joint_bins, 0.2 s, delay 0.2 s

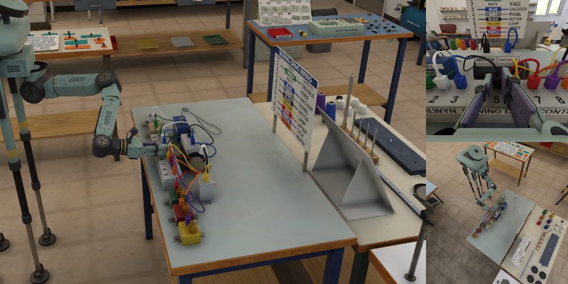R joints 17 101 110 88 -27 -102 68, 765 -452 83, 98 10 -17, 10 -100 -1, 18. Torso joints 583. Base. Camera 673 -2162 1060, 15 86 -49, 99 -16 1

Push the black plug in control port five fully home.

128 128 128 128 128 128 128 18 128 128 128 128
